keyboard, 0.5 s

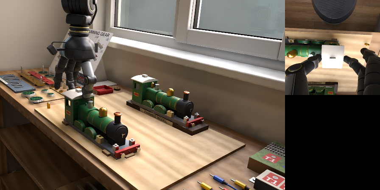R -189 273 866, -1 100 1, -66 -2 75, 65, tips 0 -45 176, 30 95 176, 0 44 178, -30 96 176. Camera 397, 2 30 95, 100 -7 0

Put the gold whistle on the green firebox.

> f1 z13 thumb 0 -7 0 index 0 22 -13 middle 0 7 0 ring 0 20 -13
